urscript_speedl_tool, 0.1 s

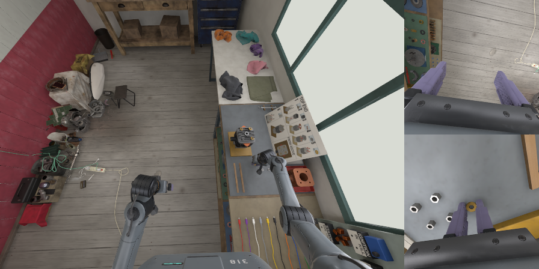R 386 984 201, 0 100 0, -97 0 22, 20. L -203 719 26, 0 100 0, -100 0 -3, 94. Base. Head -2 66. Camera 1008, 0 92 40, 100 0 0

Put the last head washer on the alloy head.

speedl(in_tool([-0.003, 0.004, -0.050, 0.00, 0.00, 0.04]), a=5) # right
rq_move(208) # right
speedl(in_tool([0.000, 0.000, 0.000, 0.00, 0.00, 0.00]), a=5) # left
rq_move(0) # left
set_base([0.000, 0.000, 0.00])
set_head([0.00, 0.00])
